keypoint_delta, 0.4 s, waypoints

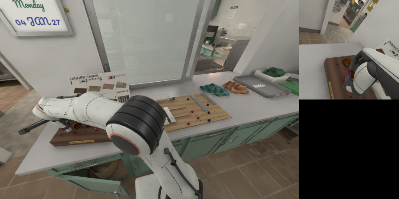R -505 535 368, 0 100 2, -74 -2 68, 5, tips 24 46 154, 26 83 156, 9 63 95, -14 60 84, -31 58 76. Base. Camera 1563, 0 64 77, 100 0 0

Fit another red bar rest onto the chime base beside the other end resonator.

R442521485491500504499499496t501503499i501497499m500500500r500500500l501500500
